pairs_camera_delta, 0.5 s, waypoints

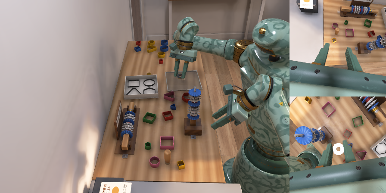R 160 -99 1220, -12 93 35, -85 -28 44, 27. L 248 84 932, -56 51 65, 29 -61 74, 43. Base. Camera 937, -6 -79 -61

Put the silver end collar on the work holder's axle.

R: position x=+76 y=+11 z=-72 rotation rx=+3.7 ry=+3.6 rz=-0.9 grip=-27 | L: position x=+0 y=+0 z=+0 | base forward=+0 left=+0 turn_left=+0.0
